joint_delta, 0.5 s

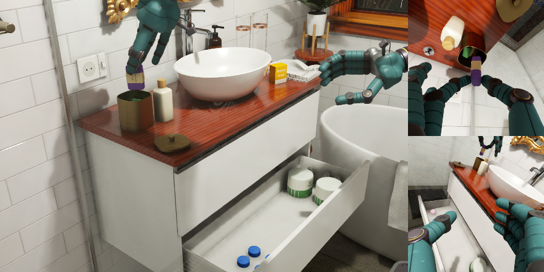R joints 49 50 20 139 -64 -46 35, 592 -85 584, 66 68 -32, 74 -55 38, 100, tips 0 -66 232, 37 63 235, 0 63 235, -37 63 235. L joints 1 53 -13 54 -26 46 -56, 1012 437 720, 40 25 -88, -52 86 0, 21, tips 0 27 231, 37 -124 232, 0 -23 233, -37 -124 232. Torso joints 189. Camera -2 1294 1104, 59 -68 -44, -76 -65 -3

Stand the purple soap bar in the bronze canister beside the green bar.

R500501500500499500500499t500500500i500500500m500501500r500500500 L517500512507494458462485t500490497i500500500m500515494r500499500
